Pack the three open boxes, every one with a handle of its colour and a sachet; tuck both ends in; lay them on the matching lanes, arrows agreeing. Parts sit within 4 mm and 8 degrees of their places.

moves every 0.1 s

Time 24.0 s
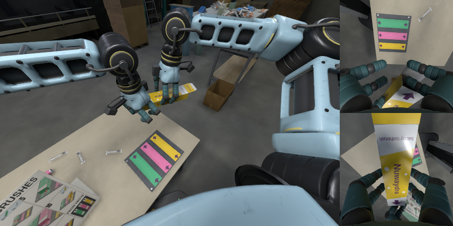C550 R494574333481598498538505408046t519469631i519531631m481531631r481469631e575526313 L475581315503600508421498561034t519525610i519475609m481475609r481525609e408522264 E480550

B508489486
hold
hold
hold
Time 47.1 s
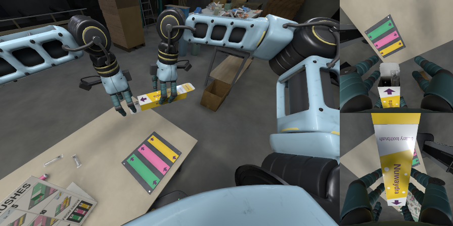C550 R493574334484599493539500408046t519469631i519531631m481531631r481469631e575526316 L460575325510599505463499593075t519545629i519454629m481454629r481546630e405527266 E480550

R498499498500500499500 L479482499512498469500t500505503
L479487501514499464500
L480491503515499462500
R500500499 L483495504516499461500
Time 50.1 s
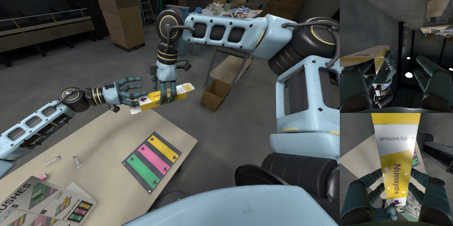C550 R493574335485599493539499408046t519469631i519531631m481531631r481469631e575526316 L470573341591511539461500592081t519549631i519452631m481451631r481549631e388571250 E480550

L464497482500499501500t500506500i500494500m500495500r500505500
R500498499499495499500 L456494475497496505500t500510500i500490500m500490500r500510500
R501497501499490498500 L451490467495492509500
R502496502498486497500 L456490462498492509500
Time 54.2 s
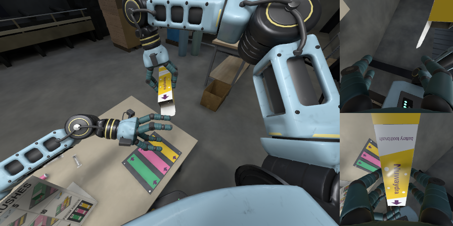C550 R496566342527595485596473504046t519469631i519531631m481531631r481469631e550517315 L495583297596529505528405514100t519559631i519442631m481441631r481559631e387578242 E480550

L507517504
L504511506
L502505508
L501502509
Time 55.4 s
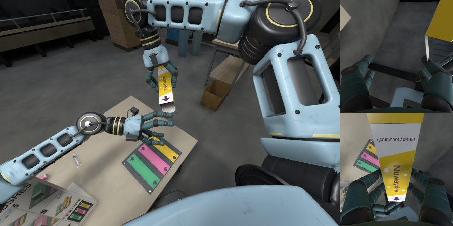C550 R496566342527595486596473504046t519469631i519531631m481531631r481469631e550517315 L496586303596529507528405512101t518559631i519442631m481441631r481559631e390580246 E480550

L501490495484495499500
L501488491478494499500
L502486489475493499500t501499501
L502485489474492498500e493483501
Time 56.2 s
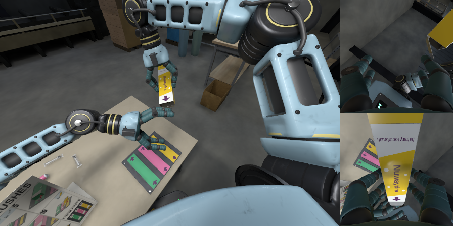C550 R496566342527595485596473504046t519469631i519531631m481531631r481469631e550517315 L497578299595529508520420557100t519558632i519442631m481441631r481559631e386572246 E480550

L504482495474493498500
L503482497474493498500
L503482498474492498500
L503482499474492498500
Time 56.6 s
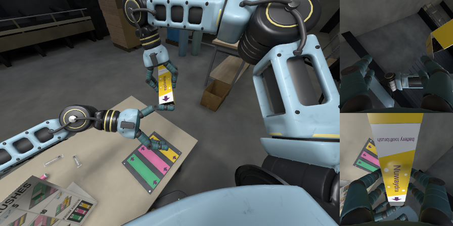C550 R496566342527595485596473504046t519469631i519531631m481531631r481469631e550517315 L497573298595529507513438578100t518558632i519442631m481441631r481559631e385567247 E480550

L504482500474492498500
L504482502474492498500
L504483505475493498500
L503485506479494498500t500501499
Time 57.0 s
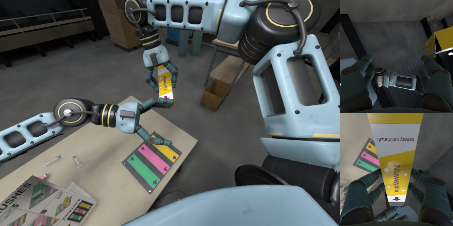C550 R496566342527595485596473504046t519469631i519531631m481531631r481469631e550517315 L498567299595529507505462592100t518558632i519442631m481441631r481559631e386562249 E480550

L503489507484495499500
L501495505495498499500
L500502504506501500500
L498507503515504501500t501501500
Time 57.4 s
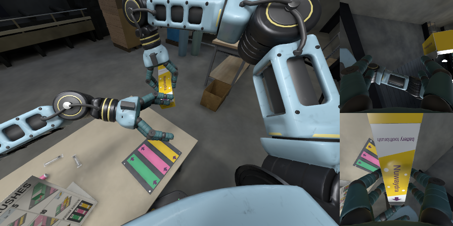C550 R496566342527595485596473504046t519469631i519531631m481531631r481469631e550517315 L499565301596529507501472596100t518558631i519442631m481441631r481559631e386560251 E480550

L497511503521506502500
L496512503524507502500t501503500
L496513503526508502500
L497514503527508502500t500505499
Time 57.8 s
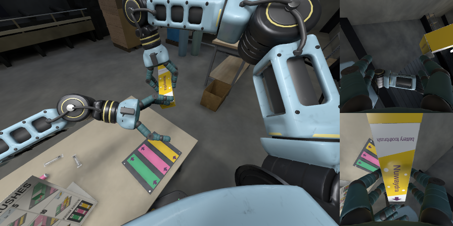C550 R496566342527595485596473504046t519469631i519531631m481531631r481469631e550517315 L497569302596529507508451587098t519556632i519442631m481441631r481559631e387565250 E480550

L497514504527508502500
L497513505527508502500t500506498
L496512506526508502500t500506498
L496511506526507502500
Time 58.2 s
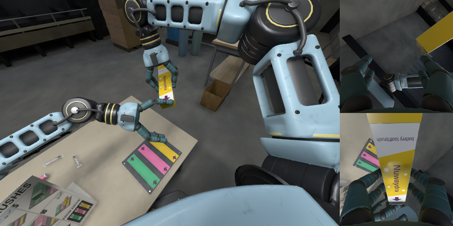C550 R496566342527595485596473504046t519469631i519531631m481531631r481469631e550517315 L496573304596529507517429569099t518558631i519442631m481441631r481559631e388569250 E480550

L497510506524507502500t501506498
L497504504518505501500
L498498500512503501500
L499497496512500501500t500501500
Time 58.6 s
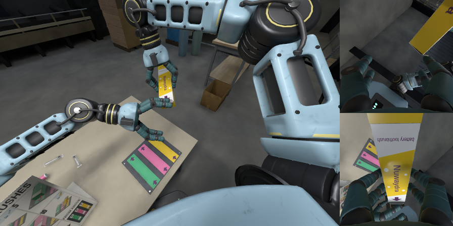C550 R496566341527595485596473504046t519469631i519531631m481531631r481469631e550517315 L495575305596529507521417551105t519563630i519442631m481441631r481559631e388572249 E480550

L500500493515499502500t500498501
L501504494517498502500t500496502
L501508495516498502500t500496501
L502509497514498502500
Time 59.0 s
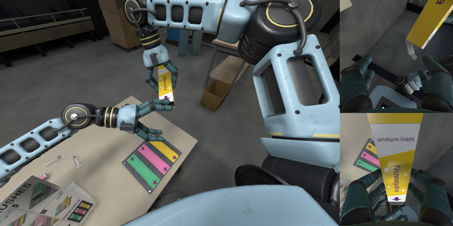C550 R496566342527595485596473504046t519469631i519531631m481531631r481469631e550517315 L495575304595529513522410538102t519560631i519442631m481441631r481559631e387573247 E480550

L502510498513499502500
L502510501512499502500e499502497
L502510503511499502500
L502509505511499502500
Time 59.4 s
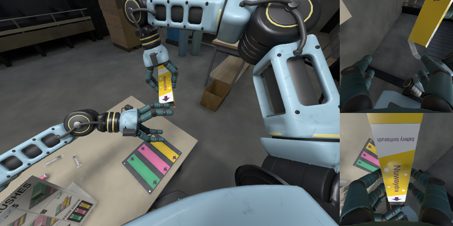C550 R496566342527595485596473504046t519469631i519531631m481531631r481469631e550517315 L495578305594529518524406526101t519559631i519442631m481441631r481559631e386574245 E480550

L502508506510500502500
L502506507
L501504508
L501502509
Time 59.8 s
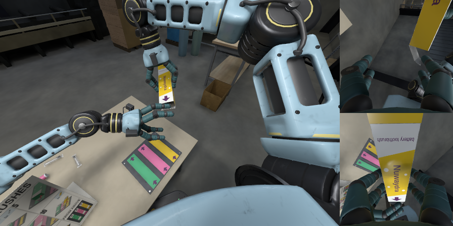C550 R496566342527595485596473504046t519469631i519531631m481531631r481469631e550517315 L496581307594529520525405518101t519559631i519442631m481441631r481559631e387575246 E480550

L500501508
L501500505
L500500500
L498500490
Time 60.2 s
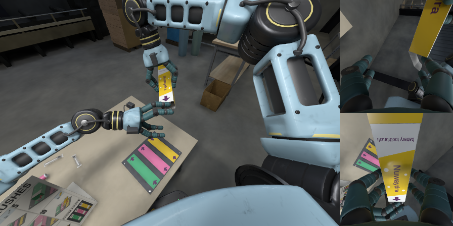C550 R496566342527595485596473504046t519469631i519531631m481531631r481469631e550517315 L496581309594529520525405518101t519559631i519442631m481441631r481559631e388575247 E480550

L494500480
L493500475
L493499475
L495499482
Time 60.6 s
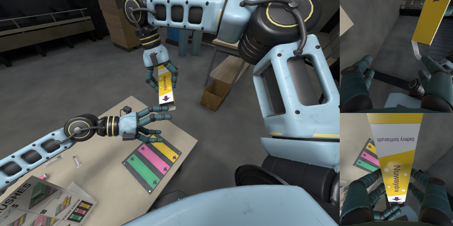C550 R496566341527595485596473504046t519469631i519531631m481531631r481469631e550517315 L494581303593529521525405517101t519559631i519442631m481441631r481559631e385575242 E480550

L498500490500500500500
L500500495
hold
hold
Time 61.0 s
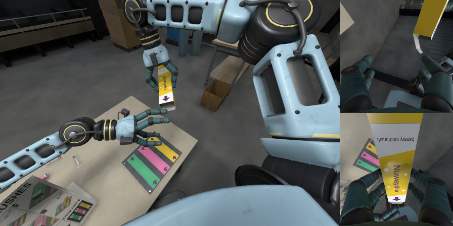C550 R496566342527595485596473504046t519469631i519531631m481531631r481469631e550517315 L493581301593529521525405517101t519559631i519442631m481441631r481559631e384574240 E480550

hold
L501492507499507500500
L501485516498512500500
L502483522497514500500
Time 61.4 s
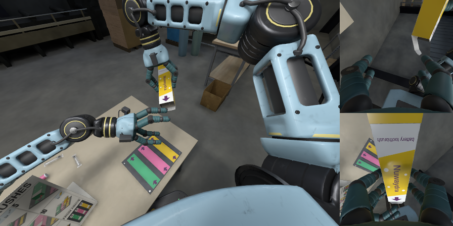C550 R496566342527595485596473504046t519469631i519531631m481531631r481469631e550517316 L493580303594529516526405517101t519559631i519442631m481441631r481559631e386575243 E480550

L503488522497512500500
L504497515
L504505507
L504510498
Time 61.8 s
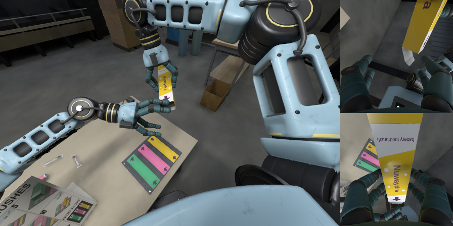C550 R496566341527595485596473504046t519469631i519531631m481531631r481469631e550517315 L493577308595529506528405517101t519559631i519442631m481441631r481559631e390576249 E480550

L504512491
L504513488
L505513487
L505515489
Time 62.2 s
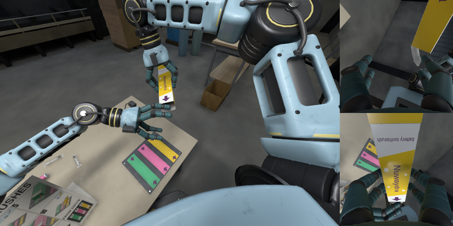C550 R496566342527595485596473504046t519469631i519531631m481531631r481469631e550517315 L495581306596529506528405517101t519559631i519442631m481441631r481559631e390578248 E480550

L505515490
L504512492
L503508493
L501501491
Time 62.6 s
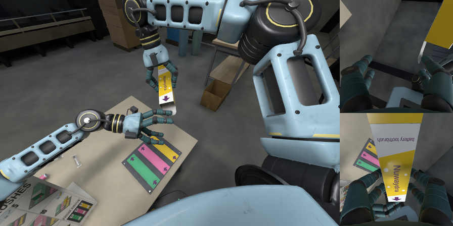C550 R496566342527595485596473504046t519469631i519531631m481531631r481469631e550517315 L496585303595529506528405517101t519559631i519442631m481441631r481559631e390579246 E480550

L500495488501500500500
L501495487504500497500
L503500489507501493500
L505508494512501488500
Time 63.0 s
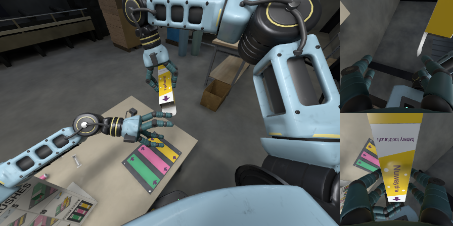C550 R496566342527595485596473504046t519469631i519531631m481531631r481469631e550517315 L496585300596527507526404514101t519559631i519442631m481441631r481559631e389580244 E480550

L508515499515502484500
L509519504517501482500
L511521506517501480500
L512519509514501478500
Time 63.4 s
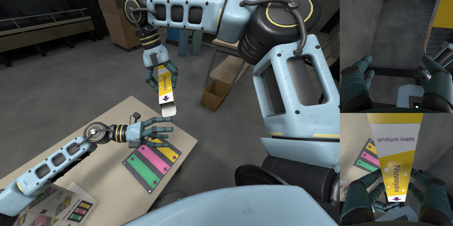C550 R496566342527595485596473504046t519469631i519531631m481531631r481469631e550517315 L498589301599509507509400498101t519559631i519442631m481441631r481559631e394592239 E480550

L514517512511501476500
L515514515507502475500
L516513517504502474500
L515509522503502476500
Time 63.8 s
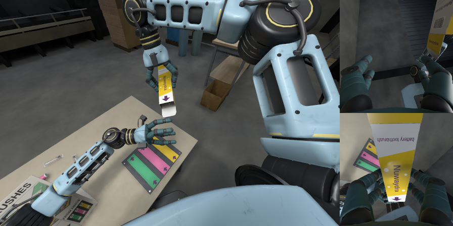C550 R496566342527595485596473504046t519469631i519531631m481531631r481469631e550517315 L502593305598483504483402488101t519559631i519442631m481441631r481559631e408605238 E480550

L512505527502501479500
L508500531501501484500
L504495532500500489500
L501492527500500494500
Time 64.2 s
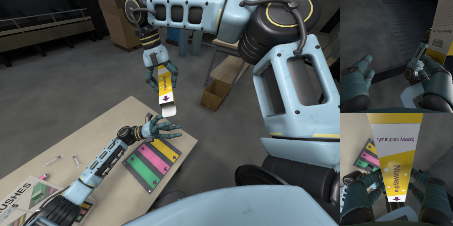C550 R496566342527595485596473504046t519469631i519531631m481531631r481469631e550517315 L505594314593464502464408487101t519559631i519442631m481441631r481559631e421609244 E480550

L499490520
L498490511
L497490504
L497490500
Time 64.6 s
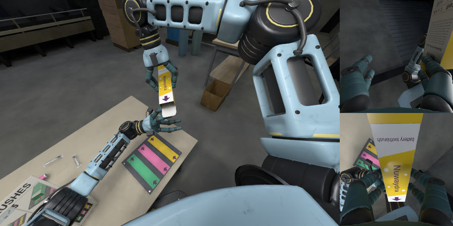C550 R496566341527595485596473504046t519469631i519531631m481531631r481469631e550517315 L504591319592461502462408487101t519559631i519442631m481441631r481559631e423608248 E480550

L498491498
L498492498
L499493498
L499495498
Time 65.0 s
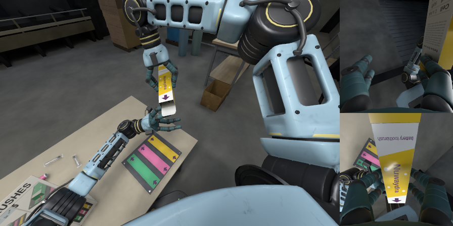C550 R496566342527595484596473504046t519469631i519531631m481531631r481469631e550517315 L504589319592462503462408487098t519556631i519442631m481441631r481559631e422608248 E480550

L500498497t500503500
L501503492t500504499
L502508486500500502500t500505499
L502509476500500504500t499505499e486502484
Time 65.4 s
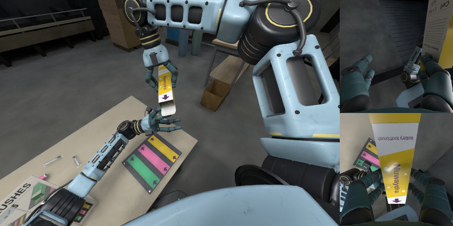C550 R496566341527595484596473504046t519469631i519531631m481531631r481469631e550517315 L504589318592462503462408487099t519558631i519442631m481441631r481559631e422608246 E480550

L500507468500499507500
L496503463500499512500
L491498464499498516500t499500500
L488493468499498520500t500498500
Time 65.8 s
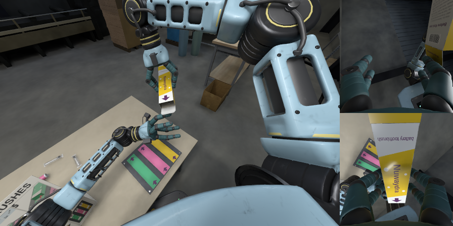C550 R496566342527595485596473504046t519469631i519531631m481531631r481469631e550517315 L503591309596472505472405487103t518561631i519442631m481441631r481559631e413608239 E480550

L486488473498498523500
L485484477495499525500
L484480481492500524500
L484477483488500523500
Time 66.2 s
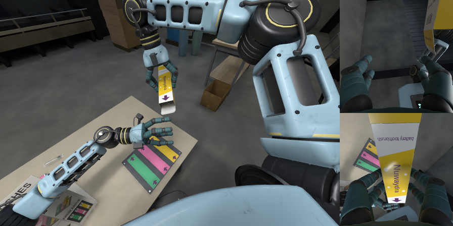C550 R496566342527595485596473504046t519469631i519531631m481531631r481469631e550517315 L499588302600496507497400492101t518559631i519442631m481441631r481559631e398597237 E480550

L485474486485500521500
L485473487483501520500
L487473489483501518500
L489478491485501515500
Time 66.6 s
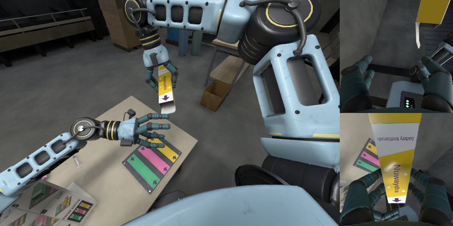C550 R496566342527595485596473504046t519469631i519531631m481531631r481469631e550517315 L494581298598519505518402508101t518559631i519442631m481441631r481559631e388582240 E480550

L492483493489500512500
L496490495493500507500
hold
L500497498
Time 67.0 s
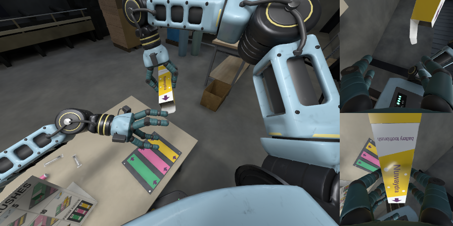C550 R496566342527595485596473504046t519469631i519531631m481531631r481469631e550517315 L492577296596529503528406518101t518559631i519442631m481441631r481559631e385575242 E480550

hold
hold
hold
L503500498493502500500
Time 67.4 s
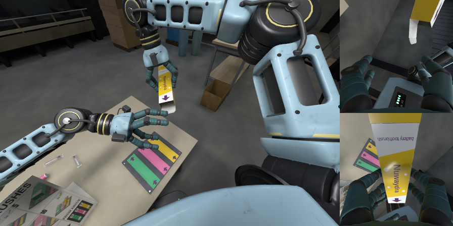C550 R496566342527595485596473504046t519469631i519531631m481531631r481469631e550517315 L492576296596529503528406518101t518559631i519442631m481441631r481559631e385575242 E480550

L504500497486503499500
L506501497480504499500
L506502497478504499500
L507504497479505499500
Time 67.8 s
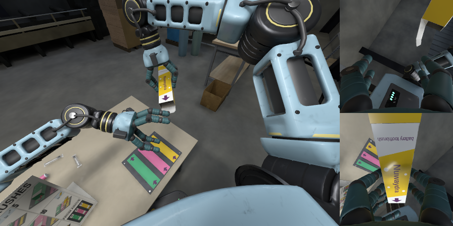C550 R496566342527595485596473504046t519469631i519531631m481531631r481469631e550517315 L493577295596527493528411535101t518559631i519442631m481441631r481559631e387575245 E480550

L506506497481504499500
L506508498487503500500
L505509499
L504509501
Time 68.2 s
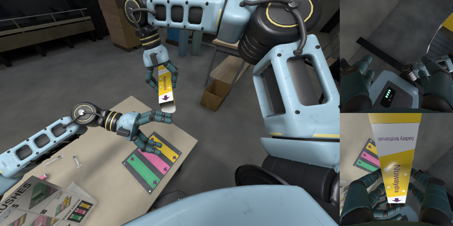C550 R496566341527595485596473504046t519469631i519531631m481531631r481469631e550517315 L495579295596526486529416546101t518559631i519442631m481441631r481559631e389577248 E480550

L503508504
L501505507
L501503509
L501501508
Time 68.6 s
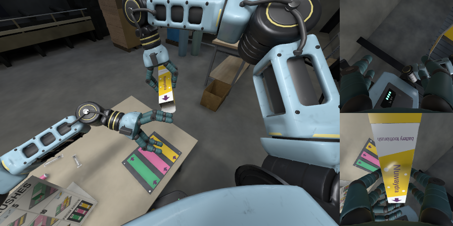C550 R496566342527595485596473504046t519469631i519531631m481531631r481469631e550517315 L495581297596526486529416546101t518559631i519442631m481441631r481559631e391577249 E480550

L501500507
L500499506t501500500
L500499506
L499498505
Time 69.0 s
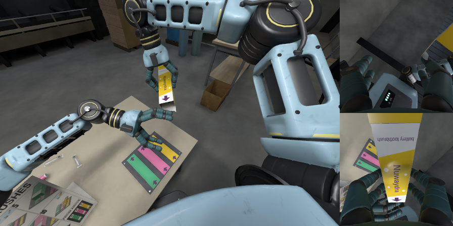C550 R496566342527595485596473504046t519469631i519531631m481531631r481469631e550517315 L495581300596526486529416546101t518559631i519442631m481441631r481559631e392578251 E480550

L500497505498500500500
L500494502493498501500e499493504
L500490499486496502500e497489503
L500487497481494503500
